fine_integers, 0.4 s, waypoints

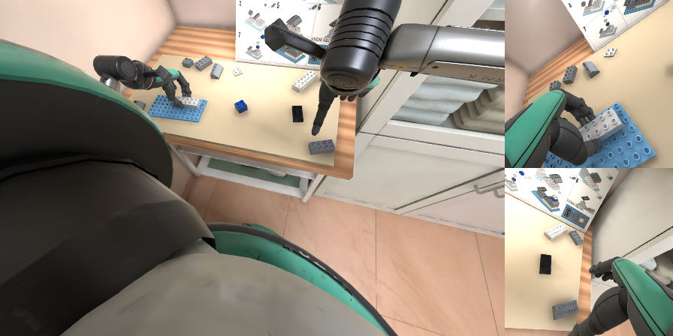R 421 80 159, 0 0 -100, 100 0 0, 96, tips 15 -12 123, 21 106 124, 4 106 125, -13 107 122, -28 104 102. L 355 521 39, 7 -7 -100, -94 -34 -4, 25, tips 15 -24 124, 23 -64 125, 4 -64 124, -10 -43 56, -22 -41 51. Base. Camera 109 36 466, 33 31 -89, 56 -82 -8
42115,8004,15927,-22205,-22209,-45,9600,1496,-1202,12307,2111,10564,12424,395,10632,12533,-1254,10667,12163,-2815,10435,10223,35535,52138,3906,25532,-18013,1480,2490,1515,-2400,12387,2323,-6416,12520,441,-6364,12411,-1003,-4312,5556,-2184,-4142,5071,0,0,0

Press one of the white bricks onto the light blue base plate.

42399,8222,15815,-22210,-22216,9,9600,1492,-1200,12307,2113,10562,12425,393,10631,12533,-1256,10666,12164,-2816,10434,10224,35422,52304,3106,25465,-17843,1338,1154,1534,-2902,12282,2237,-6127,12470,433,-6123,12361,-1020,-4295,5553,-2144,-4142,5079,0,62,1
